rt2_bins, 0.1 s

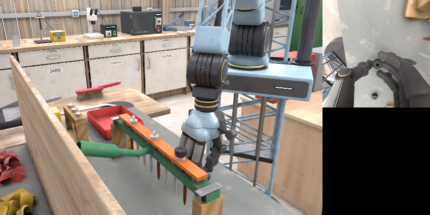R 535 -29 52, 0 0 -100, 82 -57 0, 22, tips 0 -20 176, 30 12 176, 0 25 179, -30 12 176. Camera 1210 144 495, -85 -38 -36, -40 92 -1

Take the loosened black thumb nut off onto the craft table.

0 128 128 122 128 127 128 244 128 128 128 128 128 128 128 128 128 128 128 128
